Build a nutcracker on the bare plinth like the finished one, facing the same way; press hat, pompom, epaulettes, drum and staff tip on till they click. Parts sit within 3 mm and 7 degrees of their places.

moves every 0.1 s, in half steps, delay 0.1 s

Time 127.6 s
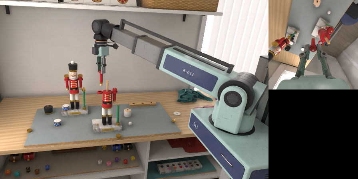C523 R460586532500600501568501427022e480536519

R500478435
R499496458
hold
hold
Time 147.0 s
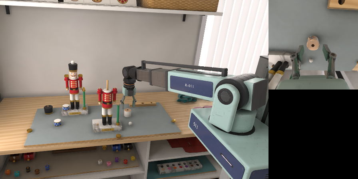C523 R499654559500600500595500531060e514592540

R500540500
R500524500
hold
hold
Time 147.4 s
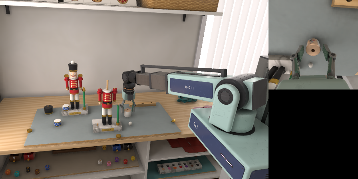C523 R499661559500600500595500532060e514598540

hold
R500500500500500500460
R500500500500500500460
R500500500500500500460
hold
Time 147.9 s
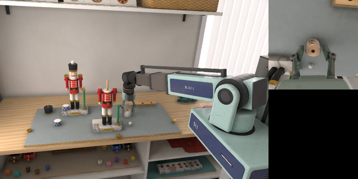C523 R499661559500600500595500532060e514598540

R500500500500500500460
R500500500500500500490
R500500500500500500490
R500500500500500500490
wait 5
R500490500500502500500
R500478500500506500500
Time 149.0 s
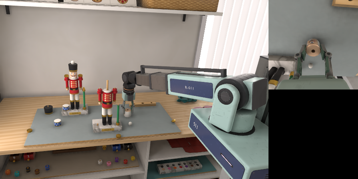C523 R499661559500600500595500532043e514598540

R500456500500518500500
R499440496500534500500
R496422493500556500500
R491412490500574500500
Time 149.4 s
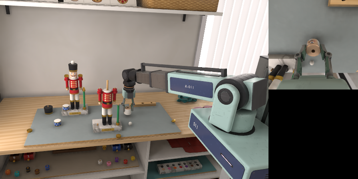C523 R499656559500600500597500525043e514594539

R487408487500590500500
R487408485500598500500
R486412482500604500500
R483416480500606500500
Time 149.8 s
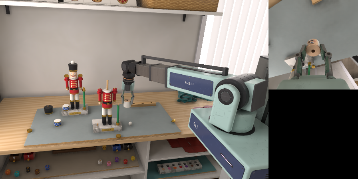C523 R497642557500600500598500481043e513582538

R482420478498608501500
R481424479498610501500
R482428478498610501500
R480430477500612500500
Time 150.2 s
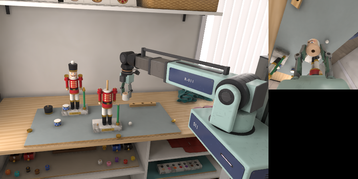C523 R495629554500600500572500431043e511571535

R480432477500612500500
R479432475500612500500
R479432475500612500500
R479432473500612500500
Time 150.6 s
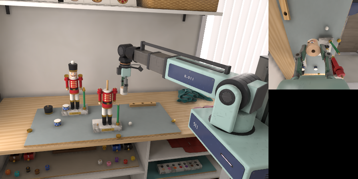C523 R492618551500600500520500402043e508562532

R477434474500612500500
R476434472500612500500
R474434473498610501500
R473434469498610501500
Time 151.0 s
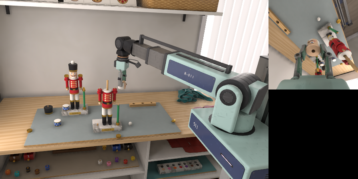C523 R488607547500600501461501408043e505553528

R470432468498610501500
R469432464500610500500
R467430462500608500500
R463432457500606500500
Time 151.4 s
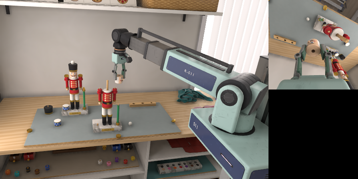C523 R484597542500600500416500445043e501544524

R460432454500600500500
R459438450500592500500
R459448450500576500500
R462460454500562500500
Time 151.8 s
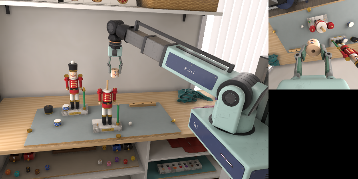C523 R478586535500600500400500497043e496535518

R469472462498544501500
R476484472498528501500
R486492483498516501500
hold
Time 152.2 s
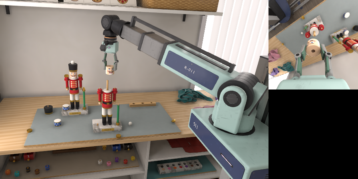C523 R473581528500600500403500525043e491530513

hold
hold
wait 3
R496506495
R494514489502500499500
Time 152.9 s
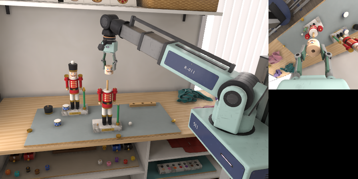C523 R472580527500600499404500529043e491530513

R492528482503502501500
R491540478
R492542482
R496536489
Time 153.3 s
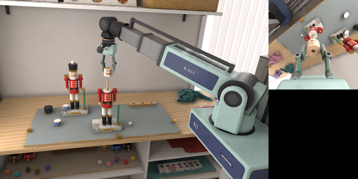C523 R471584525500600500404500529043e490533510

R498528494
R499528498
R500538500
R500550500
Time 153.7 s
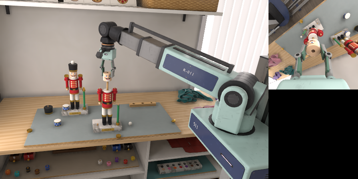C523 R470589523500600501404499529043e490538509

R500560500
R500562500
R500552500
R500538500
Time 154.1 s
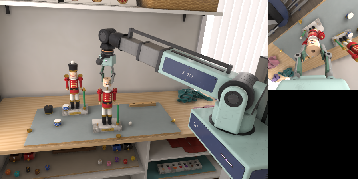C523 R470598523500600500404500529043e490545508

R500522500
hold
hold
hold
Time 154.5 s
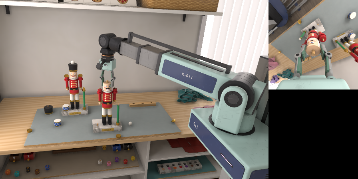C523 R470602523500600501404499529043e490549508

hold
R500500500500500500510
hold
hold
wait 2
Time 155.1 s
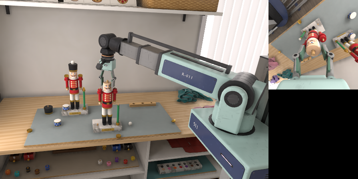C523 R470603523500600501404499529053e490549508

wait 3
R500490500
R500474500
R500450500
R498430501
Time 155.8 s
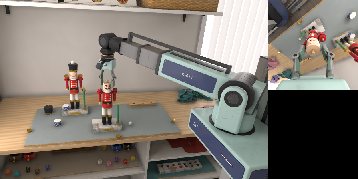C523 R470601523500600500404499529053e490548508

R484426501
R465438503500500500514
R432464505
R402492509
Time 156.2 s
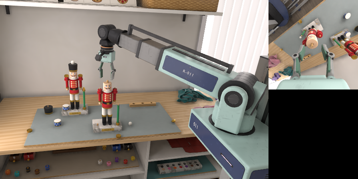C523 R468591524499600501404499529053e488539509

R369518511
R346536517
R334552520
R330562526
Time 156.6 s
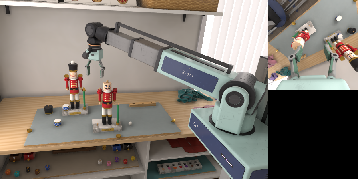C523 R451591525500600501404500529067e471539511

R332572534
R337580541
R343590549
R349596553
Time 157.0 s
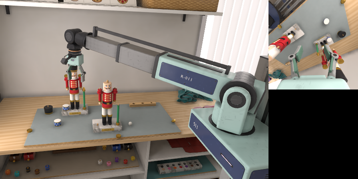C523 R424602530500600501404500529067e446548517

R360606560
R366610567
R374616573
R379618573
